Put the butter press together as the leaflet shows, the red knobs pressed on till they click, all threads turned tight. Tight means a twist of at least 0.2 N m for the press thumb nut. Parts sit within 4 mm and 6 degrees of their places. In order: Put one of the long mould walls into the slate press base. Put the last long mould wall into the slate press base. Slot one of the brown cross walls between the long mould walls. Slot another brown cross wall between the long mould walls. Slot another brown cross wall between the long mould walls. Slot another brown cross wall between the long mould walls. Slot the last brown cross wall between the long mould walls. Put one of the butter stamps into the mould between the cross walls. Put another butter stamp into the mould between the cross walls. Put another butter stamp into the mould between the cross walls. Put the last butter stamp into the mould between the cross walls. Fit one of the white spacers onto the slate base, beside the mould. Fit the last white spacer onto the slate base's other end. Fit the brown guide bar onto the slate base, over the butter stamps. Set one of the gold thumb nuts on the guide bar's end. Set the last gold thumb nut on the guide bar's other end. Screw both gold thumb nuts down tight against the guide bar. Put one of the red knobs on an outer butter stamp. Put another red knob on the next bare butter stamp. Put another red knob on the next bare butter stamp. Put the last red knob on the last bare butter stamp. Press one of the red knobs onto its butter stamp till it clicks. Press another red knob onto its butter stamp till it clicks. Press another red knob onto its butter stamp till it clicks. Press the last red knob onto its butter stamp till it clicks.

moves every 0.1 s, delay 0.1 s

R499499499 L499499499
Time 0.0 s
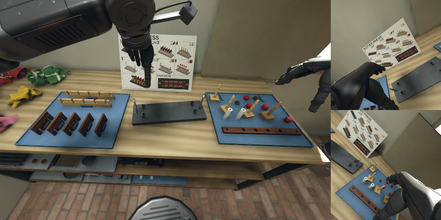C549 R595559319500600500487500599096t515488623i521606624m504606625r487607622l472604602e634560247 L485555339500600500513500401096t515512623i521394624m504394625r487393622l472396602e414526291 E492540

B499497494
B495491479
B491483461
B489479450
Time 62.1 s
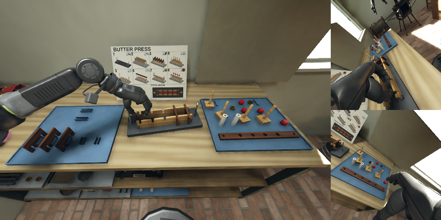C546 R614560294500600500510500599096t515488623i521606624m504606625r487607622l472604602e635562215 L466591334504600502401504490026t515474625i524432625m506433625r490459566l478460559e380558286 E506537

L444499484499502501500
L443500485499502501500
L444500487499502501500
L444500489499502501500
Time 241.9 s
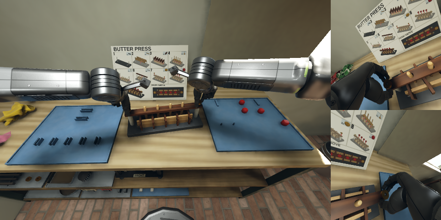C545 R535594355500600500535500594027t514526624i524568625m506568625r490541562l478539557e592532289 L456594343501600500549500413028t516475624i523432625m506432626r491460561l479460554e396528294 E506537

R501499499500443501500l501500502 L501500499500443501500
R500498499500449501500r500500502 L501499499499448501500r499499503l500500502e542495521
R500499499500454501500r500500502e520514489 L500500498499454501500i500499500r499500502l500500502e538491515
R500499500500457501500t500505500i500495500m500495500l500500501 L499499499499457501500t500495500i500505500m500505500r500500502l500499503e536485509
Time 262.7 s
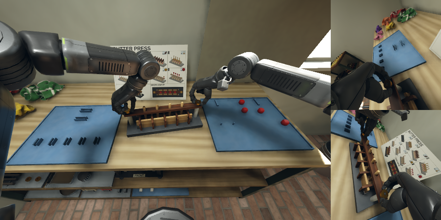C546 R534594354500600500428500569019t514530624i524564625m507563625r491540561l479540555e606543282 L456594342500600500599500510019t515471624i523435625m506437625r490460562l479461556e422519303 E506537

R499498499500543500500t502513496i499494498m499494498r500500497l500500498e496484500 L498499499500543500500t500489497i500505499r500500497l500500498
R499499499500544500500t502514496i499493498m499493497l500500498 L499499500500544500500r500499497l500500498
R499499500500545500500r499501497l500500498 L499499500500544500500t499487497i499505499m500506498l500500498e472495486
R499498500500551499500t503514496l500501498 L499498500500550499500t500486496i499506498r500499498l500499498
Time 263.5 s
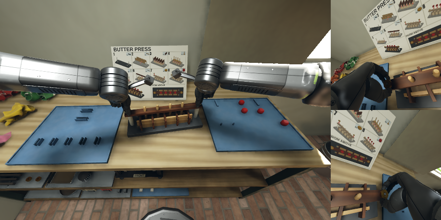C545 R535594355500600500558500582018t514529624i524563625m506562625r490541556l478541551e588535292 L457594343500600499525499403018t514470624i524436625m506437625r490459557l478459551e393523289 E506537

R500498500500554499500t503513497i499496499m500496499 L501499499501554500500t501488496i499506498m500507497r500499499
R500498500500550499500t501505499i500498500m500498500r500499500 L501499499500549499500t500495499i500502499m500503499e472515476
R500498499499544500500t501500500i500501500m500501500l500499501e461505511 L501499499500543499500t500501500i500499500m500499500r500501501l500501501
R501498499499537500500t501499500i500501500e463494506 L501498499500536500500t500501500i500499500m500499500r500501501
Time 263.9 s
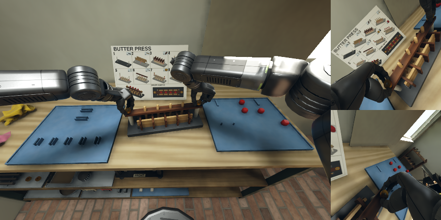C546 R535594355500600500597500526020t512528624i524564625m506563626r490542556l478542551e571536298 L457594343500600499458500409020t514471625i524435625m506437626r490458556l478459551e381529279 E506537

R501498499500512500500t502498500i500502500m500501499e482484499 L501499498500512500500t500502500i500498500m500498500e494514498
R501499499500482500500t502498500i500503500m500502499 L501499498500482500500t500502500i500498500m500498500e499515506
R502499497499463501500i500502500 L501499498501463500500t500503500i500497500m500497500e505511512
R502499498499454501500 L502498499501454500500m500497500
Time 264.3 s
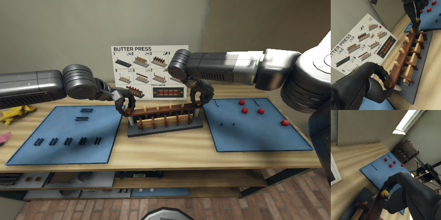C545 R535594355500600500593500536025t514526624i524566625m506566624r490541556l478541552e572530297 L457594343500600500468500405025t514473625i524432625m506434626r490459557l478459552e381534281 E506537

R501499498500449500500m500502500r500499502l501500501 L502499499500449500500t500502500i500499500r500500501
R500499499500446500500i500501500r500498503l500500503 L501498500500445501500i500501500r500500502l501501502e538483532
R500499499500443501500t501500500m500502501r500499506l500499504 L500499500500442501500r500501506l501501504
R501499499500442501500i500501500r500500504 L501498500500441501500l501501503e549487533
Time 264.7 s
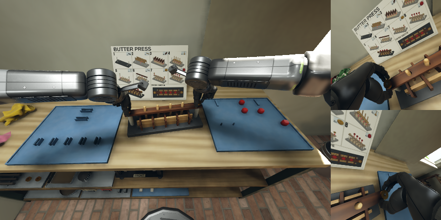C546 R535594355500600499543500590027t514526624i524567625m506568625r490540560l478541554e590529290 L456594343501600500541500409028t514475625i524432625m506432626r490459560l478460554e394529292 E506537

R501499499500442501500i500501500r500499503l501498504 L501499499500441501500t501500500r500500503
R500499499500447501500r500500502 L501498499499446502500r500500502l500500502e544495524
R501499499500452501500r500500502l501499503 L500500499499452502500r500500502e542490517
R500498500501457501500t500503500i500498500m500497500r500501503 L500498499499456501500t500496500i500502501m500504500r500500503l500500504e535488511
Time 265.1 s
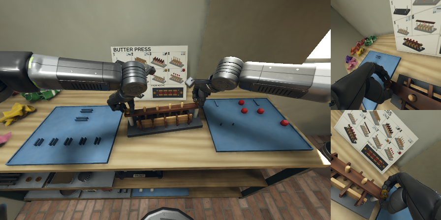C545 R534594355501600500469501595028t515526624i524568625m506568625r490539563l479539558e603535282 L456594343500600500593500462028t515475625i524432625m506432626r490460564l478461557e411526302 E506537

R500500499500459501500t500505500i500496500m500495500 L499499499500458501500t500494500i500504501m500506500e532487507
R500498500500459501500t500505500m500495500 L499498499500459500500i500505500m500506500e528491506
R500500499500467501500t501500500i500496500m500495500e501529505 L499499499500467500500t500499500i500507500m500506500e517503507
R500499500500495501500t500501499i499500500m500499499 L499499500500495500500t501497499i500503499m500502499
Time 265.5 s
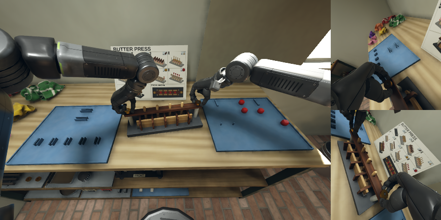C546 R534594355500600500424500565021t516528625i524565625m506564626r490540566l479539559e606543282 L456594343500600500599500517021t514472625i524436626m506437626r490460566l478461560e421523304 E506537

R499499499500524500500t500508498i499498499m500497498r500500499l500501499 L500499499500525500500t502491497i499505498m500504497r500500499l500500499
R499498498500539500500t500515496i499496499m500495498r500500497l501500498 L500498498500540500500t502484495i498507497m500506496r500500497l501500497
R499498498500541500500t501516496i499493498m500495498l501500497e491476502 L500498499500542500500t501486497m500505498
R499498500500542500500t502515496i499492498m500493498r500500497l501500497 L500498500500542500500t500488497r500500497l501499497
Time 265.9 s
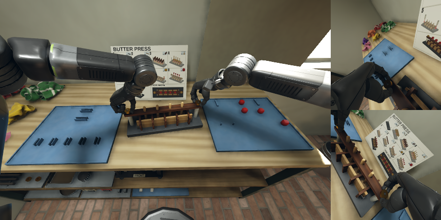C546 R534594354500600500458500591019t514530624i524565625m506564625r490540563l479539557e605538282 L456594343500600500596500473018t516470624i524436626m506438625r490460563l479461557e415522302 E506537

R499499500500546499500r500500497 L499498500500545500500t500487497m500505498r500500497l501500498e471494484
R499499500500553499500r500500497l500500498 L500498499500552500500t500487496i499508498m500506498l500500498
R500498500500557499500r500500497l500500498e459486522 L500498499501557499500t500486496r500500497l500500498
R500498500501559499500 L500498499500559499500t500485495i499509497m500507497l500500498
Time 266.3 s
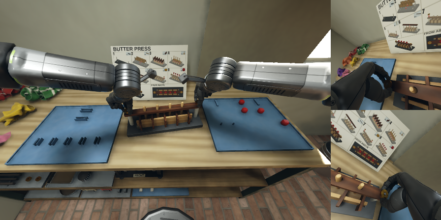C546 R534594355499600499527501596018t514530624i524564625m506563625r490540560l479539555e594532288 L456594343500600500556500417018t515470624i524436626m506437625r491460560l479460555e400522294 E506537

R500498500501559499500t503515496r500501497l500501498e450495523 L500498499500558500500t501485495i498510497m500508497r499500497l500499498e451514468
R500498500500557499500 L500498499501556500500r499499498l500499498
R501498500499553500500t503510498i499497499m500497499r500500499l500500499 L501498499501552499500t500491498i499506499m500504499r500500499l500500499
R501498499500547500500t501502500i500499500m500499500r500499501l500499501e459509514 L501498499500547499500t500498500i500501500m500501500r501500501l500501501e475515478
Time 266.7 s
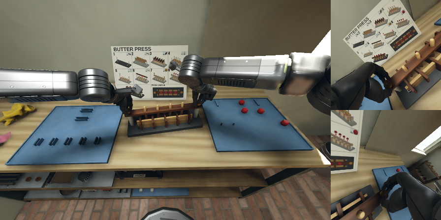C546 R535594355500600500583500556019t513530624i524563625m506563625r491541557l479540553e580531294 L457594343500600500489500401018t515470624i524436626m506438625r490459558l478459552e387527285 E506537

R501498499500542500500t501499500i500501500m500501500 L501498498500541500500t500501500i500499500m500499500
R501498499500528500500t501499500i500502500m500501500r500500501 L501498498500527500500t500501500i500499500m500498500
R500500498499499500500t501499500i500503500m500502500 L501499498500498500500t500502499i500498499m500498499e496513501
R501500498499473500500t501498499i500504500m500502499 L501499498500473500500t500503500i500498500m500498500e502514509
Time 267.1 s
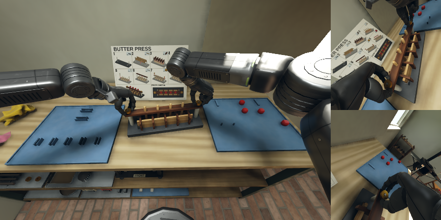C546 R535594355500600501599500516023t513527625i524566625m506565626r491540559l478539554e568534298 L457594343500600500448500414023t515472624i525434626m506435626r491460559l478460554e380533278 E506537

R502499498499459500500i500502500m500503499 L501499498500459500500t500503500i500497500m500497500
R501498499500452500500e536489487 L501498500500452500500i500497500m500497500
R500499499500447501500t501499500r500500502l501500502 L501499500500447500500i500499500m500499500
R501500499500445501500r500499503l500500503 L501499500500444501500m500499500r499500503l500500502
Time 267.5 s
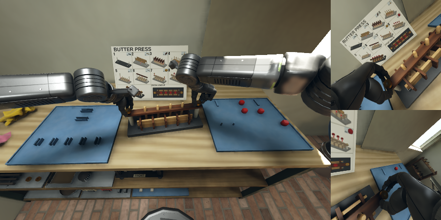C546 R535594355500600500569500572028t513525624i524568625m506568625r491540559l479539554e582530293 L457594343501600500510499400028t515474624i525430626m506432626r491460559l478460554e386532287 E506537

R501499499500442501500t502500500r499501504e548504478 L501499500500441501500i499501500r499500504e548485535
R501499498500441500500i500501500r499501504l500500502 L501499500500440501500r499501503
R501498499500443501500r500501503l500500502e537507478 L501498499500443502500r500500502l500500502e548492527
R501499499500449501500r500500502 L500499498499448502500r500500502e544492521
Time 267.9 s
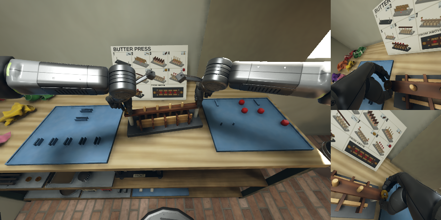C546 R534594354501600499495501600028t515525624i524568625m506568625r490540564l478539557e599533285 L456594343501600500579499439028t515475624i524431626m506431626r490460563l478461556e404528299 E506537

R500498500501455501500r500500502l500500502e520510488 L500499499499454501500r500500502e540486514
R500499499500458501500t500503500i500496500m500496500 L499499499499457501500t500495500i500506499m500506499r500500503l501500503e536485509
R500497500500459502500 L499497499500458501500e533485506
R500500500500460501500i500496500m500496500e503534505 L500499499500460500500i500506500m500506500e527493507
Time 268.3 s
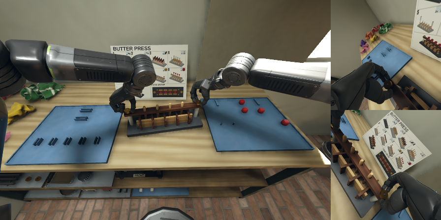C546 R534593354500600500438501579023t515527624i524566625m506565625r490540566l478539559e605538281 L456593342500600500600500497022t515473625i524435625m506436625r490460566l479461559e418522303 E506537

R500499500500468501500t500503500i500496500m500499500e499534507 L500499500500469500500t500501500i500502500m500505500e519496505
R499500499500483501500t500498500i500495500m500501500 L499499499500483500500t500496499i499501500m500502499
Rt500501500i500499500m500499500 Lt501490497i499503498m500505497r500499498l500500498
R500498498t501508498i499497499m500496499r500500498l501500499 L500499498t502484496i499506498m500506497r500500497
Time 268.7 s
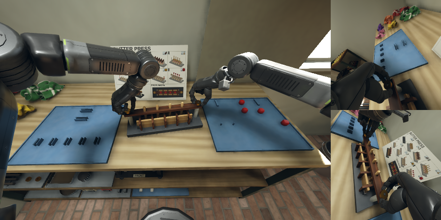C546 R534594355499600500418499558023t515526624i524563626m506565625r490540566l478539559e605547283 L456594342500600500596500526020t515472624i524436625m506437625r490460566l479461559e423521304 E506537

R500498498500500500500t501515496i499495498m500493498r500500497l501501497 Lt501489497i499504498m500504498r500500497l501500497
R500498499t502515496i499493498 Li499504499r500500497
Rt501512497m500494498r500500497l501500497 Lr500500497l501500498
R500498499500503500500t501508498i499494498m500496498r500500497l501500498 L499498499500503500500t501491498r500500497l500500498
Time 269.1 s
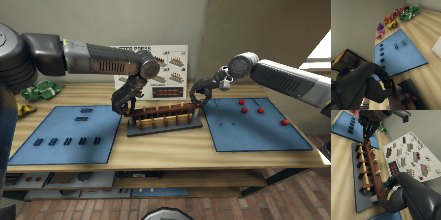C546 R534594354499600500418499558019t515529624i524564625m506563625r490540563l479540556e605547282 L456594342500600500597500526019t515471624i524436625m506437625r490460562l479461556e423521304 E506537

R500499499500516499500l500500498 L499498499500517500500
R500499499500531499500i499495499m500496499r500500497l500500498 L499498499500532500500t500492498r500500497l500500498
R500498499500541499500l500500498 L499498499500540500500l500499498e483492491
R500499499500543500500t502509498r500501497l500501498e494485502 L500499499500542500500r500499497l500499498
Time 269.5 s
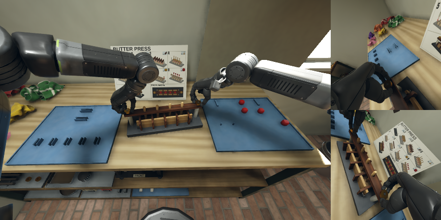C546 R535594355500600500444500583019t515529624i524564626m506563625r490540559l479540554e606541281 L456594343500600500599500489019t516471624i524436625m506437625r490460559l479460553e419519302 E506537

R499499499500543500500t502510498i499493498m500495498l500501498 L500499499500543500500t499491498l500499498
R499499499500547500500t502511498m500494498r500501498 L500499499500547500500t499489497i499505498e469495484
R499499499500553499500t502511497r500501498l500501499 L499498499500552499500t499492498i500504499m500503499r499499499l500499499
R499499499500558499500l500501499 L499498499500557499500t499491498i499505499m500504499e454505475
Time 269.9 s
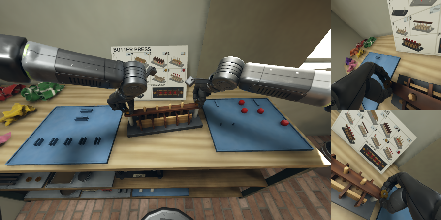C546 R535594355500600500507500600019t515529624i524563625m507562625r490541557l478541552e599537286 L456594343500600500571500430019t515470624i524436625m506437625r490459557l479459551e406518296 E506537

R499499499500559499500t502512497m499495498r499501499 L500499498500558500500t500490497m500505498r499499499
R499498500500558499500 L500499498501558500500t500489497i499506499m500506498r500498499e448525471
R500498500500556500500 L500499499501556499500i499507498
R500498499500553500500t502508498i499497499m500497499r500501500e453505518 L500498499500552499500t500494499i499504499m500504499r500499500
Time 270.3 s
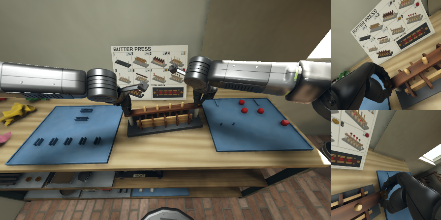C546 R535594355500600500577500564019t514528624i524562625m506562625r490542556l478542551e582536295 L457594343500600500498500400019t515470624i524436625m506437625r490457556l478458551e387526284 E506537

R500499499500548500500t501502500i500499500m501500500r501500500e457502513 L500498499500546499500t500499500i500501500m500501500r500501500
R500499499499542500500t501500500i500501500m500501500e459494508 L501499499500542499500t500501500i500499500m500499500
R500498499499528500500t501499500i500502500m500501500e470489503 L501499499500527499500t500502500i500498500m500498500e490513494
R500498499500499500500t502498500i500503500m500502500 L501499499500499500500t500502500i500498500e497513502
